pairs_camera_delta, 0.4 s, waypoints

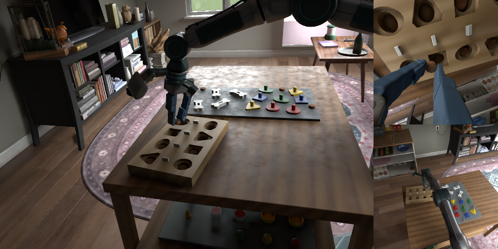R -47 -14 1001, -9 89 45, -82 19 -54, 22. Base. Camera 529, -8 -88 -47

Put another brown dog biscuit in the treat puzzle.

position x=-13 y=+22 z=-6 rotation rx=-0.3 ry=-0.2 rz=+0.3 grip=-2 | base forward=+0 left=+0 turn_left=+0.0
